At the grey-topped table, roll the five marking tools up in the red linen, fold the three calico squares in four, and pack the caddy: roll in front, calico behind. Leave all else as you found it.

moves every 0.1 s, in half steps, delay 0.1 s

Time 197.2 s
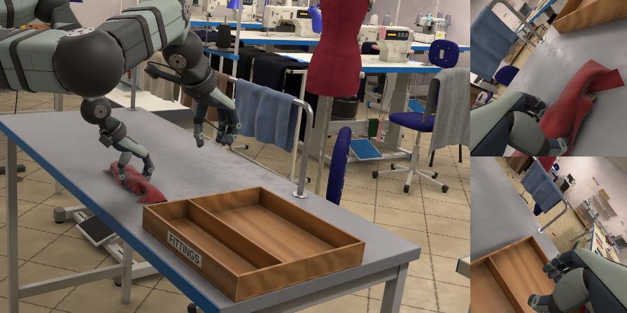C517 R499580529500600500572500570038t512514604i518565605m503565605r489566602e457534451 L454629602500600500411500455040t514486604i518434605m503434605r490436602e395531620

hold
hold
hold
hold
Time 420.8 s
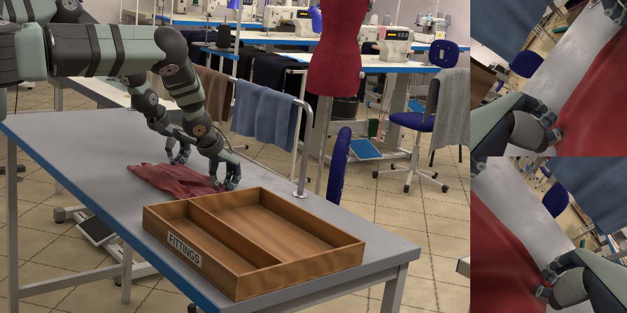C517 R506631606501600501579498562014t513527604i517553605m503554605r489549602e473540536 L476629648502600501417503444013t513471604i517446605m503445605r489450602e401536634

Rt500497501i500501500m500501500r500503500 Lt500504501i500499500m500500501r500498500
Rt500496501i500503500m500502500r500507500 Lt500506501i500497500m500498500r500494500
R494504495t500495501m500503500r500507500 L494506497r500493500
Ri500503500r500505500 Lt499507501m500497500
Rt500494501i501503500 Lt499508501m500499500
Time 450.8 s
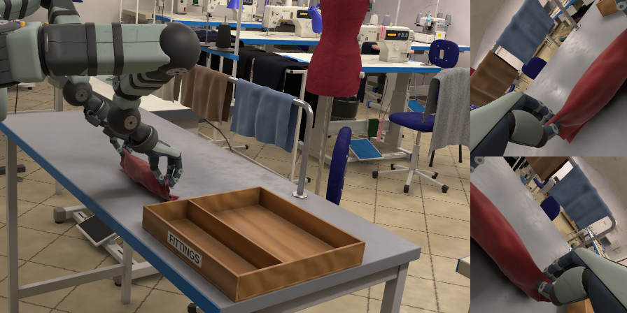C517 R473622580510599509578487561000t512534603i517546605m504547605r489542602e479536518 L443620625511599508418513444000t514463602i517451605m503452604r490455602e390524641

R505506507495500506500 L507504507495502506500
R507508509493500507500 L509506509493500507500
R507508507493500507500 L509508509493500509500
R509508507495500508500 L509508507495500510500
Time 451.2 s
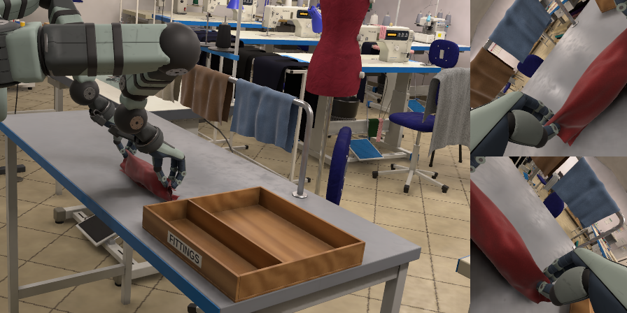C517 R475624582506600504579493562000t512534603i517546605m504547605r489542602e479536518 L445622627505600504417506444000t514463602i517451605m503452604r490455602e389525643

R507510507495500510500 L508508505495500508500
R508512505493500509500 L508510505493502507500
R506512505493500507500 L506512505493502507500
R506512505495500506500 L506514505495500508500
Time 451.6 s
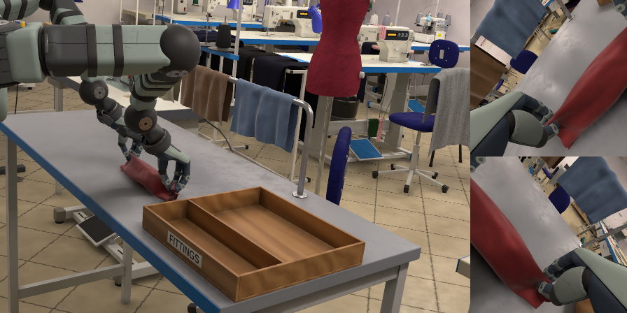C517 R477627583499600499579501562000t512534603i517546605m504547605r489542602e479537518 L447624628499600499417499445000t514463602i517451605m503452604r490455602e389526643

R504510504495500506500 L506512505495498506500
R504508502495500506500 L504508502497500506500
R502506502 L502506502498500504500
R500504500498500502500 L500504500498500502500
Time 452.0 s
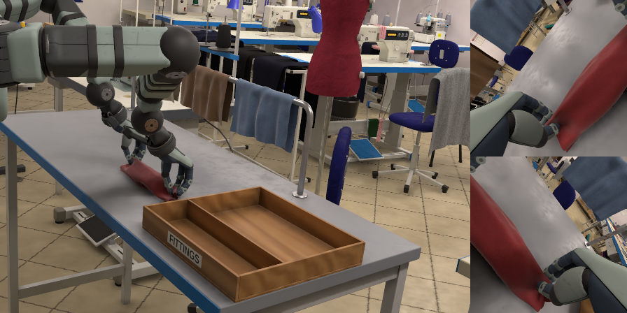C517 R478629584496600497579505562000t512534603i517546605m504547605r489542602e479538519 L448626629495600497417494444000t514463602i517451605m503452604r490455602e390527643

L498502500
L498500500
hold
hold
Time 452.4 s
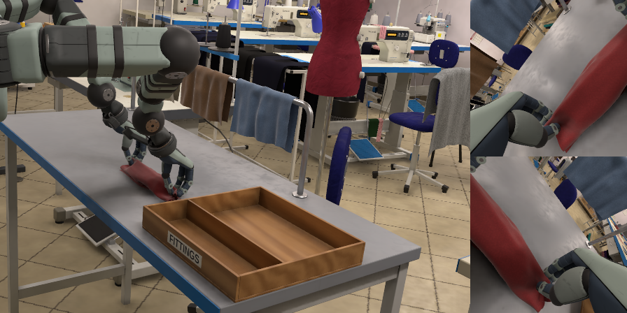C517 R478629584495600496579506561000t512534603i517546605m504547605r489542602e479538519 L448627629495600496417494444000t514463602i517451605m503452604r490455602e390528643

hold
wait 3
R500500500t501509497
R500498500t501506498i500495498m500498499r500502501 L500498500t500496499i500505499m500502500r500499500
R500498500t501500500i500500499m500501500r500506501 Lt499504501i500501500m500499501r500496500
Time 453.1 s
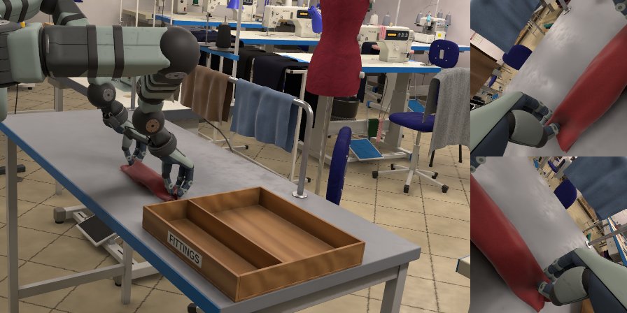C517 R478629584495600496579506561000t512534603i517546605m504547605r489542602e479538519 L448627629495600496417494444000t514463602i517451605m503452604r490455602e390528643

R500498500502500500500t500493501i501506500m500505500r500511500 L500498500502500500500t499510502i500497501m500496501r500492500
R500498500t500495501i501504500m500503500r500507500 Lt499509502i500498501m500497501r500495500
Rt500491502i501507501m500505501r500507500 L500498500t500510501i500495500m500495500r500494500
R500496500t500496501i500503501m500502501r500502500 L500496500t500503501i500499500m500499500r500499500
